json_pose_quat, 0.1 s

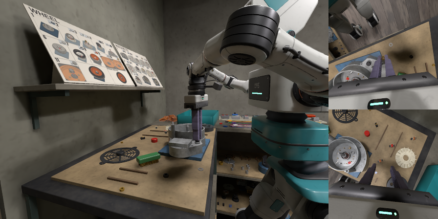R 428 -321 1062, 37 5 -93, 14 -99 0, 54. L 396 96 972, 0 1 -100, 40 91 1, 12. Base. Camera 413 709 1153, 18 -98 -11, -98 -18 -3
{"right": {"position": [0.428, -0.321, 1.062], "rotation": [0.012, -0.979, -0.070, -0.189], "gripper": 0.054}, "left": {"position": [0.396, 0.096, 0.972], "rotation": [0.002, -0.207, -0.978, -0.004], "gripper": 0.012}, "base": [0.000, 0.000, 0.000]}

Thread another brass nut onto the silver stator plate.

{"right": {"position": [0.428, -0.321, 1.063], "rotation": [0.012, -0.979, -0.070, -0.190]}, "left": {"position": [0.395, 0.062, 0.981], "rotation": [0.000, 0.001, -1.000, -0.001], "gripper": 0.000}}
